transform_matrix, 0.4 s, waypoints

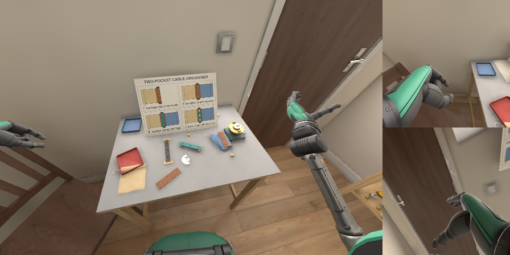R 505 -489 274, 42 -83 38, 89 30 -33, 96, tips 15 -12 123, 21 106 124, 4 106 125, -13 107 122, -28 104 102. L 438 486 200, 25 -37 -89, -86 -50 -3, 11, tips 15 -28 125, 15 -65 126, 7 -44 74, -10 -40 66, -21 -39 59. Base. Camera 137 -5 543, 70 -5 -71, -6 -100 1
right matrix: -0.160 0.894 0.418 0.505 -0.475 0.302 -0.827 -0.489 -0.865 -0.330 0.376 0.274; gripper: 0.096; thumb: 0.015 -0.012 0.123; index: 0.021 0.106 0.124; middle: 0.004 0.106 0.125; ring: -0.013 0.107 0.122; little: -0.028 0.104 0.102
left matrix: 0.436 -0.863 0.254 0.438 -0.779 -0.504 -0.374 0.486 0.451 -0.034 -0.892 0.200; gripper: 0.011; thumb: 0.015 -0.028 0.125; index: 0.015 -0.065 0.126; middle: 0.007 -0.044 0.074; ring: -0.010 -0.040 0.066; little: -0.021 -0.039 0.059
base: 0.000 0.000 0.000

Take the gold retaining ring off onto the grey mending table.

right matrix: -0.126 0.937 0.326 0.553 0.539 0.340 -0.770 -0.436 -0.833 0.079 -0.548 0.174
left middle: 0.006 -0.044 0.074
